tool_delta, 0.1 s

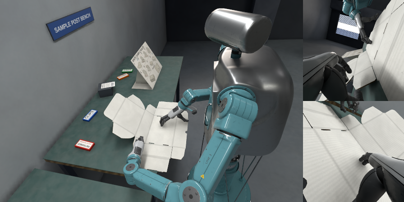R 68 802 775, 2 100 0, -100 2 -9, 96, tips 15 -37 106, 21 130 107, 4 130 108. L -162 759 579, -34 71 62, -37 51 -78, 30, tips 16 -16 107, 16 -78 107, 6 -43 74. Base. Camera 1604, -6 61 79, 99 10 0

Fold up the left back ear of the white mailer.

R498494513508500501500t501501500i500500500m498481509 L498491526503500500500t501500500m500500500
